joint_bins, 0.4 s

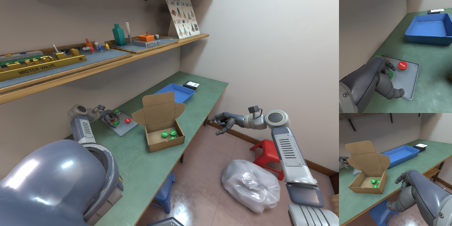R joints 9 59 -37 59 79 -77 4, 566 55 190, -45 55 -70, 78 63 0, 41, tips 15 8 124, 15 85 126, 7 43 75, -10 40 66, -21 39 60. L joints 80 43 -15 68 48 -85 -16, 381 629 82, 24 -35 -90, -82 -57 1, 41, tips 15 -8 124, 15 -85 125, 6 -43 74, -10 -40 66, -21 -39 60. Torso joints 556. Base. Head 31 40. Camera 106 46 626, 65 40 -65, 52 -85 0

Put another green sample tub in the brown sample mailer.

128 128 128 128 128 128 128 109 128 128 128 128 128 128 128 128 128 128 128 128 128 128 128 121 155 126 75 129 157 120 109 128 128 128 128 128 128 128 128 128 128 128 128 128 128 128 128 128 128 128 128 128
